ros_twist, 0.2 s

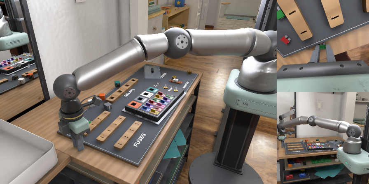R 573 -497 12, 0 0 -100, 31 95 0, 17. Base. Camera 948 -71 521, -77 -41 -49, -47 88 0

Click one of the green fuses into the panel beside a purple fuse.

twist: {linear: {x: -0.006, y: 0.019, z: 0.078}, angular: {x: 0.00, y: 0.00, z: 0.25}}
gripper: {position: 0.000}
cmd_vel: {linear: {x: 0.000, y: 0.000}, angular: {z: 0.00}}
